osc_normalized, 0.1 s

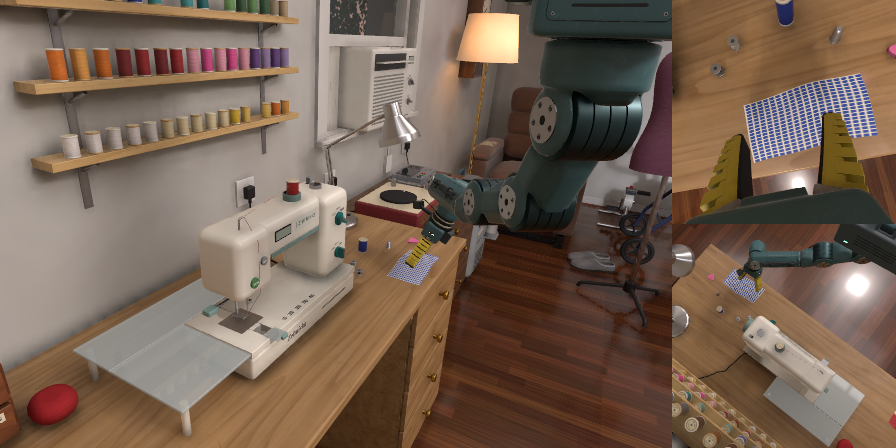R 346 -438 49, 42 1 -91, 2 -100 0, 85. Base. Camera -11 703 632, 44 -81 -38, -87 -49 3

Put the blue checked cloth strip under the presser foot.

[0.029, -0.002, -0.051, 0.000, 0.000, 0.000, -0.85, 0.000, 0.000, 0.000]
